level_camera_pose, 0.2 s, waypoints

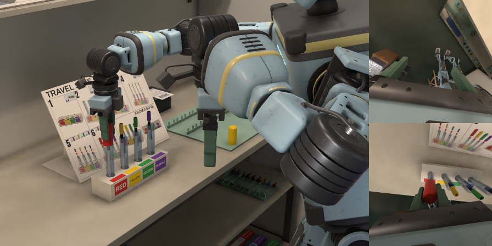R -211 612 1338, 0 100 0, 28 0 96, 29. L 51 426 880, 0 100 0, 5 0 100, 110. Base. Camera 807, 0 40 92, 100 -1 0
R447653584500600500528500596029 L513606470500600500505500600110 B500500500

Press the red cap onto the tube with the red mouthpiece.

R447653585501600500528500596000
